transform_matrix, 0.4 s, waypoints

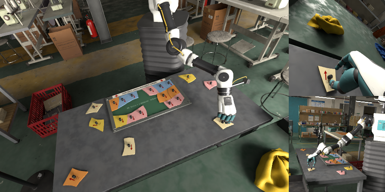R 454 -622 51, 0 0 -100, 34 -94 0, 18, tips 15 23 125, 15 71 126, 7 43 74, -10 41 66, -22 39 59. Base. Camera 289 -1154 737, -32 62 -72, 93 33 -13
matrix: 0.939 0.344 -0.001 0.454 0.344 -0.939 0.002 -0.622 -0.001 -0.003 -1.000 0.051; gripper: 0.018; thumb: 0.015 0.023 0.125; index: 0.015 0.071 0.126; middle: 0.007 0.043 0.074; ring: -0.010 0.041 0.066; little: -0.022 0.039 0.059
base: 0.000 0.000 0.000

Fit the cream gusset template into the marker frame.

matrix: 0.939 0.344 -0.001 0.453 0.344 -0.939 0.002 -0.623 0.000 -0.002 -1.000 0.045; gripper: 0.019; little: -0.021 0.039 0.060
